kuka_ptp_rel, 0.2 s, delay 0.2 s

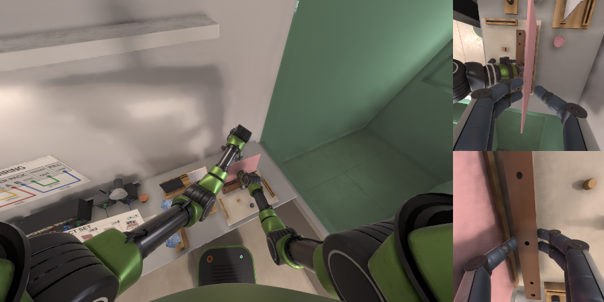R joints -8 4 69 20 -29 153, 552 -133 855, 11 5 -99, -93 -35 -12, 27, tips 0 -24 145, 12 21 146, -12 21 146. L joints -33 35 66 -25 -80 -127, 618 -93 1089, -12 -6 -99, 93 33 -14, 17, tips 0 18 145, 12 -17 146, -12 -16 146. Torso joints 834. Base. Camera 109 -6 1831, 60 -4 -80, -6 -100 0

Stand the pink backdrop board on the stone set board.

R: PTP_REL {A1 -0.07, A2 0.48, A3 -1.62, A4 0.73, A5 1.08, A6 -0.79}
R: GRIP(12.7)
